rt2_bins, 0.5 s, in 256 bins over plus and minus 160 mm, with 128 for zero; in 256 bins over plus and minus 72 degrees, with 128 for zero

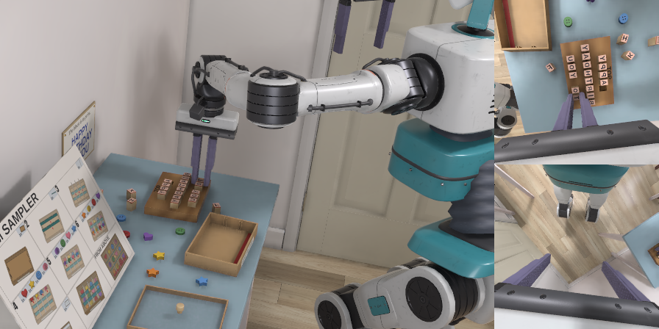R 371 20 294, 0 0 -100, 0 100 0, 128. L 338 478 37, 1 0 -100, 69 73 1, 16. Base. Camera -838 1317 817, 69 -57 -45, -58 -80 12

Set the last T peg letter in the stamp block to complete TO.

0 128 128 128 128 128 128 0 128 128 132 128 128 128 194 128 128 128
